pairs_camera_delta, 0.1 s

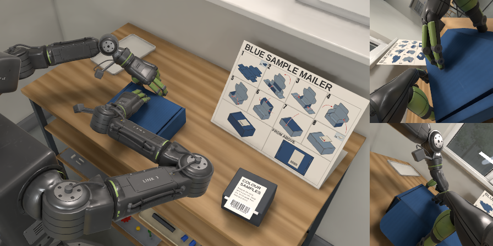R -175 -33 1286, 13 38 92, 33 -89 32, 96, tips 16 -18 121, 21 106 124, 4 106 125, -13 107 122, -28 105 102. L -117 -112 1383, 29 52 80, -81 -31 49, 77, tips 14 -1 125, 22 -92 125, 6 -94 125, -10 -41 65, -21 -39 59. Base. Camera 999, 0 -68 -73

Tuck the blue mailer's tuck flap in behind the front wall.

R: position x=+4 y=-5 z=+2 rotation rx=+0.7 ry=+0.4 rz=+0.0 grip=-3 thumb thumb_x=+0 thumb_y=+10 thumb_z=+3 index index_x=+0 index_y=+1 index_z=+0 middle middle_x=+0 middle_y=-1 middle_z=+1 ring ring_x=+0 ring_y=+0 ring_z=+0 little little_x=+0 little_y=+0 little_z=+0 | L: position x=+0 y=+2 z=-1 rotation rx=+0.2 ry=+0.3 rz=+0.1 grip=+1 thumb thumb_x=+2 thumb_y=+0 thumb_z=+0 index index_x=+2 index_y=-1 index_z=+1 middle middle_x=+0 middle_y=+0 middle_z=+0 ring ring_x=+0 ring_y=+0 ring_z=+0 little little_x=+0 little_y=+0 little_z=+0 | base forward=+0 left=+0 turn_left=+0.0
